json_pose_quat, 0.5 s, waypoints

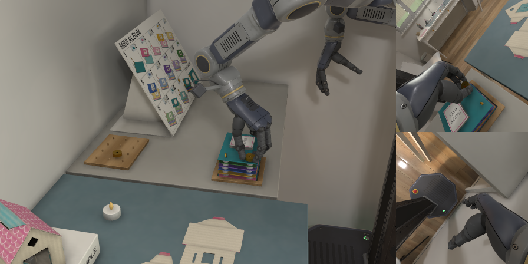R 102 -169 878, -65 4 -76, 76 7 -64, 96, tips 15 -12 123, 21 106 124, 4 106 125, -13 107 122, -28 104 102. L 343 335 870, -2 1 -100, 92 -40 -2, 9, tips 30 -36 123, 24 -66 126, 5 -54 123, -10 -42 56, -22 -41 51. Base. Camera 273 1249 1401, 19 -87 -46, -98 -21 0
{"right": {"position": [0.102, -0.169, 0.878], "rotation": [0.267, -0.644, -0.682, 0.220], "gripper": 0.096, "thumb": [0.015, -0.012, 0.123], "index": [0.021, 0.106, 0.124], "middle": [0.004, 0.106, 0.125], "ring": [-0.013, 0.107, 0.122], "little": [-0.028, 0.104, 0.102]}, "left": {"position": [0.343, 0.335, 0.870], "rotation": [0.009, -0.836, -0.549, 0.007], "gripper": 0.009, "thumb": [0.030, -0.036, 0.123], "index": [0.024, -0.066, 0.126], "middle": [0.005, -0.054, 0.123], "ring": [-0.010, -0.042, 0.056], "little": [-0.022, -0.041, 0.051]}, "base": [0.000, 0.000, 0.000]}

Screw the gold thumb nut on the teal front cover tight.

{"right": {"position": [0.102, -0.168, 0.878], "rotation": [0.263, -0.646, -0.683, 0.219]}, "left": {"position": [0.344, 0.336, 0.870], "rotation": [0.009, -0.836, -0.549, 0.005], "gripper": 0.027, "thumb": [0.023, -0.024, 0.124], "index": [0.023, -0.074, 0.125], "middle": [0.006, -0.069, 0.124], "ring": [-0.010, -0.040, 0.059], "little": [-0.022, -0.040, 0.052]}, "base": [-0.001, 0.000, 0.000]}
